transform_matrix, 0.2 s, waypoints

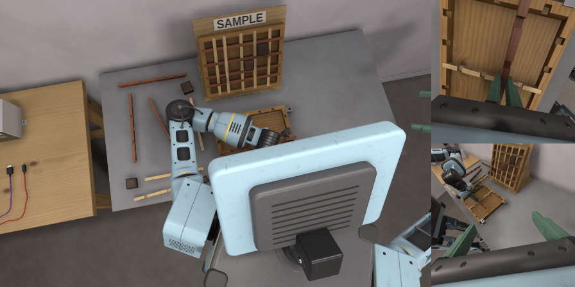R 531 -313 350, 5 82 -58, 100 -9 -3, 110. L 340 97 70, 18 -1 -98, -85 -50 -15, 11. Base. Camera 59 201 1113, 21 7 -98, 32 -95 0
right matrix: 0.077 0.996 0.053 0.531 0.572 -0.088 0.815 -0.313 0.816 -0.032 -0.577 0.350; gripper: 0.110
left matrix: 0.493 -0.851 0.180 0.340 -0.864 -0.503 -0.012 0.097 0.101 -0.150 -0.984 0.070; gripper: 0.011
base: 0.000 0.000 0.000

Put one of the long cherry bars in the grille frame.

right matrix: 0.070 0.997 0.044 0.531 0.572 -0.076 0.817 -0.314 0.817 -0.033 -0.575 0.350
left matrix: 0.485 -0.856 0.178 0.341 -0.869 -0.495 -0.011 0.097 0.097 -0.149 -0.984 0.061; gripper: 0.000
